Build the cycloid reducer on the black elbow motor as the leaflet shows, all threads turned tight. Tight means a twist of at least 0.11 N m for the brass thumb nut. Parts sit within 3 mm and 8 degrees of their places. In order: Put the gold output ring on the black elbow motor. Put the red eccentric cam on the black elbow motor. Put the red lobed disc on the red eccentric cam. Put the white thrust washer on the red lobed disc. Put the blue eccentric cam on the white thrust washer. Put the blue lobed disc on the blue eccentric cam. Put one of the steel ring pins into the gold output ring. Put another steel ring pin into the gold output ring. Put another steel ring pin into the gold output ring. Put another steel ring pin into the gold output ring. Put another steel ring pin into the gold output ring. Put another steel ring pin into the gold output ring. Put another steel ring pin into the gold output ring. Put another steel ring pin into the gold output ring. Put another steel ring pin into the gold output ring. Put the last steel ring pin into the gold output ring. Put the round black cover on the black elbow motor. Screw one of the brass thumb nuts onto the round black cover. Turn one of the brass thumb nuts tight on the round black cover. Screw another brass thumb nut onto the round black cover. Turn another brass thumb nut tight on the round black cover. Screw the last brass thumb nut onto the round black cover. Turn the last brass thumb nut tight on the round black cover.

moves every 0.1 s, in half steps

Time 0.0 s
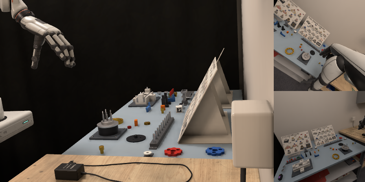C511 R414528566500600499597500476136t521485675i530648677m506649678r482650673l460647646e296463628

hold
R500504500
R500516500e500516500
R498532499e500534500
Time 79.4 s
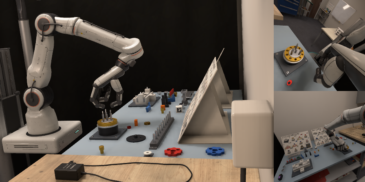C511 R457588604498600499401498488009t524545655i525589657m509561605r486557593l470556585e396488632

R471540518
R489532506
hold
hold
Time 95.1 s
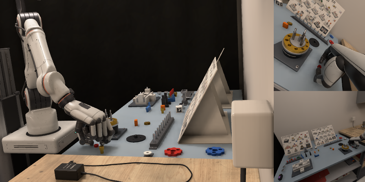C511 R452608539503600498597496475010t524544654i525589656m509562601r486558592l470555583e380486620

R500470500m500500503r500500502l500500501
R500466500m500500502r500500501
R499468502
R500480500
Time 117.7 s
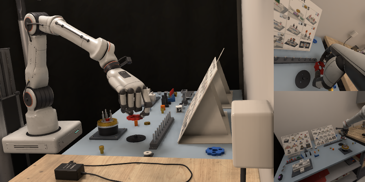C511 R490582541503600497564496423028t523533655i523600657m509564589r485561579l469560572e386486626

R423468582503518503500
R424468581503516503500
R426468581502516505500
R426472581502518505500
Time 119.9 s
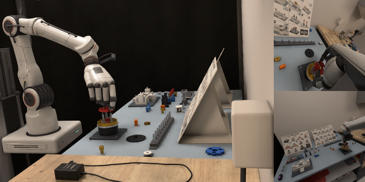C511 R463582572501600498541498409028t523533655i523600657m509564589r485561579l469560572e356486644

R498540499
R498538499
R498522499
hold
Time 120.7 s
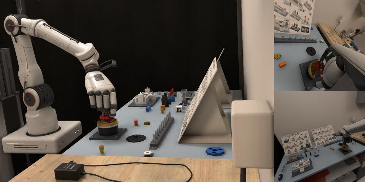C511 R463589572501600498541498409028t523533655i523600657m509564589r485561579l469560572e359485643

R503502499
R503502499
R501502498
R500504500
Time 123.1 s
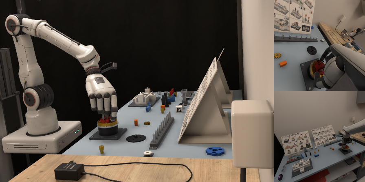C511 R463591572500600499541499409033t522529661i522605662m509564589r485561579l469560572e361485642

Rt499501498r501500500l499500500
Rt497501500
R500496500t498500500
R500494500t500499501
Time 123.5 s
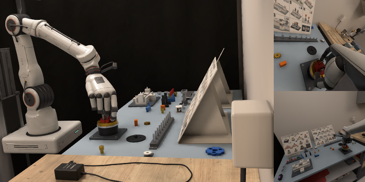C511 R463591572501600499541499409033t520530661i522605662m509564589r486561579l467560572e361485642

R498492499i500501502m500499502r499499501l501499501
R498490499t501499501m500499508r499500505l502496504
R500484500m500497511r499498505l501498504
R500466500t501499501m500498511r500500507l502498508
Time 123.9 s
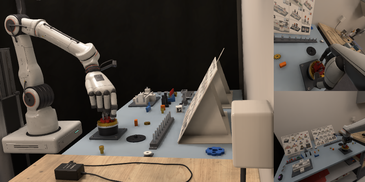C511 R463588572501600499541499409033t522529662i522606664m509561598r485560584l469557576e359485643

R500446500m500500508r500498508
R498436499m500501505r500500505l501500505
R500442500m500501503r500500503l500500502
R500464500r500499502l500500503
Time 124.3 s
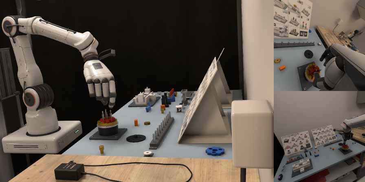C511 R463576571501600499541499409034t522528662i522606664m509562605r486559591l469556582e355486645

R500488500m500500501r500499502
Rr500499502
Rr500499502
R500496500t501502495i501497495l501499500
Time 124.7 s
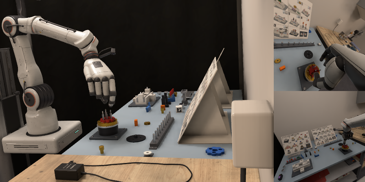C511 R463575572500600499541499409034t522528662i522606664m509562605r486557593l469556584e355486645

R501474498t502508493i502492493
R504452491t501508496i500497499
R517458460498504499500t500504500i500497500m500500499r500500499l500500499
R534480430498506499500t499497500i500501498m500500501r500500501l500501500
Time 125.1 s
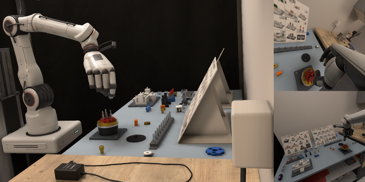C511 R466567566501600498539498408024t523535657i523600660m509562605r486557593l470555584e357486645

R544508412500506500500t500501498i501494496r500500501
R544522408t500498500i500502500m500500501r500500501l501500501
R542530407498504499500t501508496i501493497m500500497r500501497l501500498
R544528408496506498500t500499499i500497499m500500499r500500499l501500500
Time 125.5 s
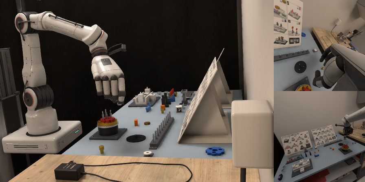C511 R476572546500600500536500407020t524537655i524596656m509562604r486557593l470556584e375484635

R545530406494506498500t500501499i500498499
R544530408494506498500t500499500i500500501l500500501
R544530408t501507498i501494498m500500498r500500498l500500498
R544528408496504498500t500502500i500498500m500500501r500500501l500500501
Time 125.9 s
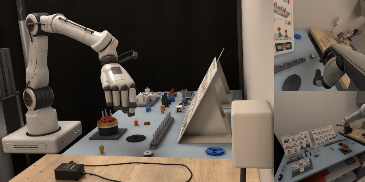C511 R485578525500600499533499406016t524539654i525592656m509562604r486557592l470556583e391488621

R543528405497506497500t500502500i500498499m500500501r500500501l500500501
R544530408495506496500t501505499i501495499m500500498r500501498l500500498
R542536411494506498500t500499500i500499500m500500501r500501500l501500500
R538542421494504498500t500502499i500497499m500500499r500500498l501500499
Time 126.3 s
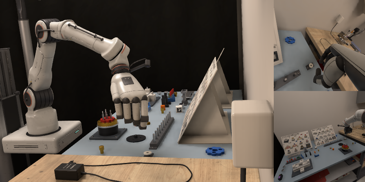C511 R495586506500600498529499404013t524541653i525590655m509561604r486558592l470556583e405496607

R525550446494504498500t500497501i499504501m500500503r500499502l500500502
R511552474l500500501
R502532494
hold
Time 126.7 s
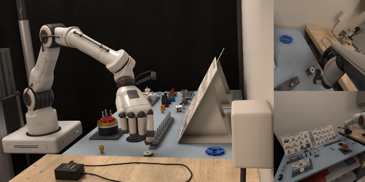C511 R497595500500600497528497404016t524540654i524593656m509561606r486557594l470556584e411502600

hold
hold
hold
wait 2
R498498504
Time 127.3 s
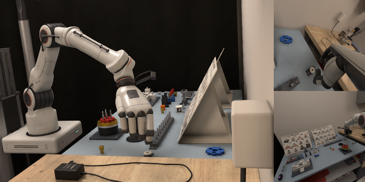C511 R498595500501600496528496404016t524540654i524593656m509561606r486557594l470556584e411501601

hold
hold
R497498501
hold
R501510507
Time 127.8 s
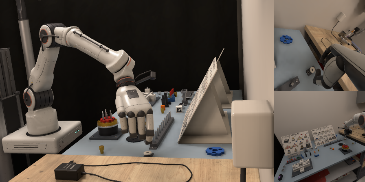C511 R498595500501600496528496404016t524540654i524593656m509561606r486557594l470556584e411501601

R510534517500502500500
R513550521
R506548511
R500530504
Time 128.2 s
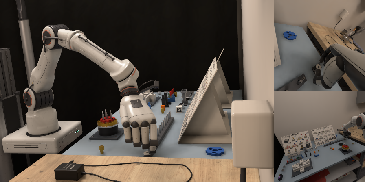C511 R500605503501600496527496404016t524540654i524593656m509561606r486557594l470556584e414503600

R497514501
hold
hold
R499496502
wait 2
R499496502
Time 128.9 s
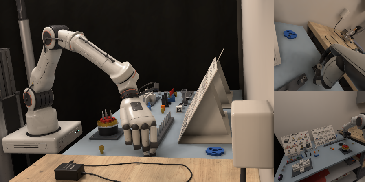C511 R500606503501600496527496404016t524540654i524593656m509561606r486557594l470556584e414504600

hold
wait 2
Rt500506500i500496500
hold
Ri500495500
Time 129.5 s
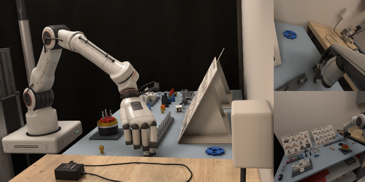C511 R500605503501600496527496404011t524544654i524591656m509561606r486557594l470556584e414504600

Ri500495500
hold
Rt500501500i501495500
Rt500499500i500499499
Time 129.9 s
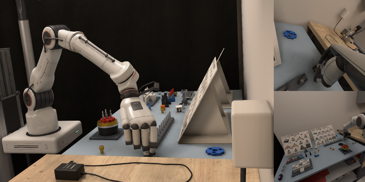C511 R500605503501600496527496404008t524545654i525587657m509561606r486557594l470556584e414504600

Rt501502499i501496498m500500497r500501497l500500498
Rt501506497i501494496m500499495r500500496l501500496
Ri501493497r500500496l501501496
R499492502t500508497i501491497m500500495r500500496l501501496
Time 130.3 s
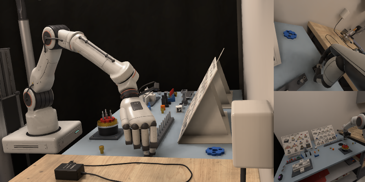C511 R500605503501600496527496404007t525545654i525587656m509561601r486557590l470556581e414504600

R499484502m500500495r500500496l501501496
R498468504501502498500r500500496
R494452508501506498500t501509497i502491496m500500496r500501496l500501497
R485440526500512500500m500500496r500501496l500501497
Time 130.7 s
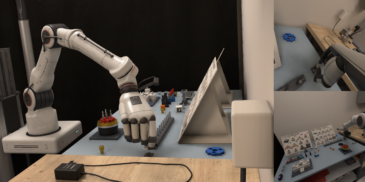C511 R499599504502600497525496403007t524545655i525586657m509561596r486557585l470557577e412502602

R469442552499516502500t501509496m500500496r499501496l500501497
R458452573499518502500m500501496r499501497l500501497
R451462584502518501500
R448470586501518503500m500502498r500502498l500501498
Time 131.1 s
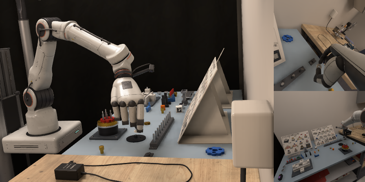C511 R492589518502600496513495401008t524545655i526586657m509562591r486558581l469559573e403493613

R448472586501518503500
R449472589503518503500m500502498r500502499
R447472588503518503500r499502499
R448472586503518503500
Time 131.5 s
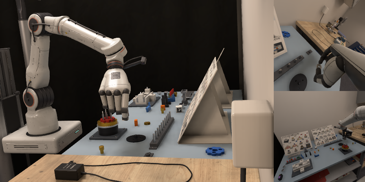C511 R481582537502600495499495400009t524545655i526586657m509564589r486560580l469559572e392487625

R448472586503516503500
R447472588503516503500
R448474586505518504500
R450478587505520504500
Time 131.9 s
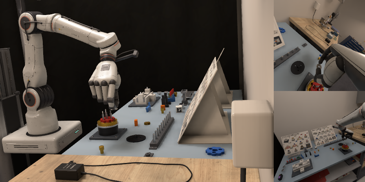C511 R469576556501600495486495401009t524545655i526586657m509564589r485561580l469559572e379484634

R450484585503520503500
R459502570504518502500
R475530539506514502500
R489540515505508504500
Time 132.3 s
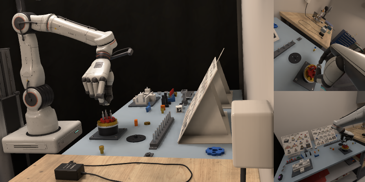C511 R461577570501600495473496404009t524545655i526586657m509564589r485561579l469559572e371484637

R497524503503504503500
hold
hold
hold
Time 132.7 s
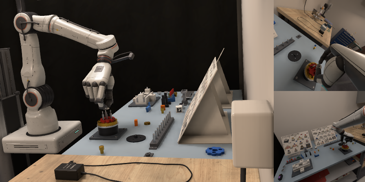C511 R461580571499600497471496404009t524545655i526586657m509564589r485561579l469559572e373484636

hold
R500500500
R500502500
hold
R498500499
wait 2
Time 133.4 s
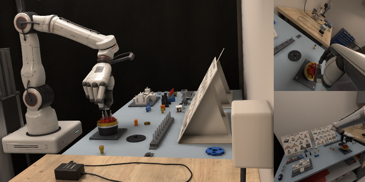C511 R461581570499600497471497404009t524545655i526586657m509564589r485561579l469559572e373484636

R498500499
R496502498
R496508498
R498512499
R500514500
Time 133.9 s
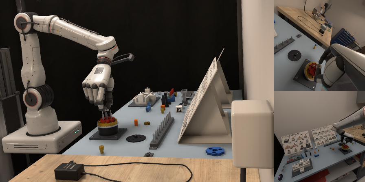C511 R461582570499600497471497404009t524545655i526586657m509564589r485561579l469559572e374484636

R500512500
R497512501
R497510501
R500508500
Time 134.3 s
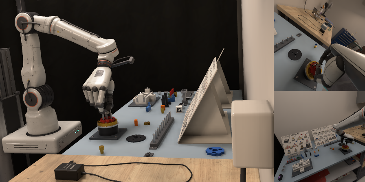C511 R461585570499600497471497404009t525545655i526586657m509564589r485561580l469559572e375484636

R500506500
R498506499
R498504499
R498504499
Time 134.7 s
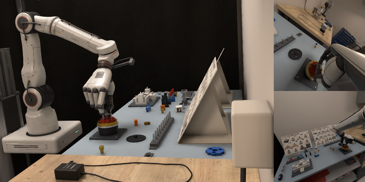C511 R461586570499600497471497404009t525545655i526586657m509564589r485561579l469559572e375484635

R498504499
R498504499
R497504501
R497504501
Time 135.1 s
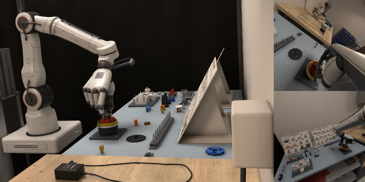C511 R461587570499600497471497404009t525545654i526586657m509564589r485561579l469559572e375484635

hold
hold
hold
R498512499
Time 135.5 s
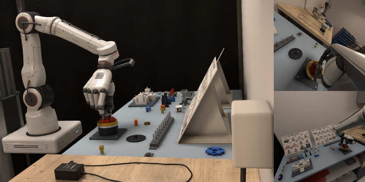C511 R461587571499600497471497404009t525545654i526586657m509564589r485561579l469559572e376484635

R498520499
R498516499
hold
hold
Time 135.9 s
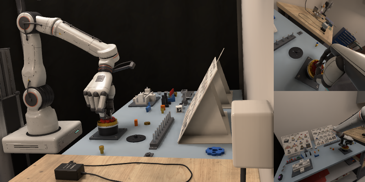C511 R461590570499600497471497404009t525545654i526586657m509564589r485561579l469559572e377484635

hold
R499500497505500513500t501507498i501492496
R501500498508500527500t501506498i501493496
R505500498510500533500t500505499i501495497
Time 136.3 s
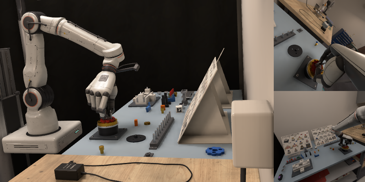C511 R460590570486599501472497404009t526544655i525585656m509564589r485561579l469559572e382485633

R505500498510500533500t500505498
R505500498510500533500t499504498i500496498
R505500498509500530500t500504498m500500501l500500501
R503502499506502518500i500497499m500499502r500500501
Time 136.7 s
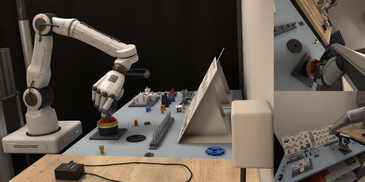C511 R460590570464593507472497404009t524544655i525585656m509564589r485561580l469559572e397488629

R500500500502500505500l501499502
Rm500499502r500499502
R497500501500500500500m500500502
Rl501500501
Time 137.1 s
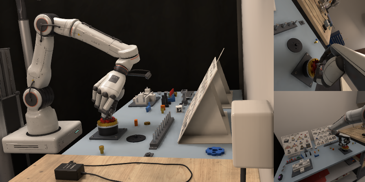C511 R460590570463593508472497404009t525544655i525586657m509563592r486560582l469558574e399489628

Rt500502499i500498499m500500501
Rt500501500i500499500m500500499
Rt500499500i500501500l500500499
Rt500498500
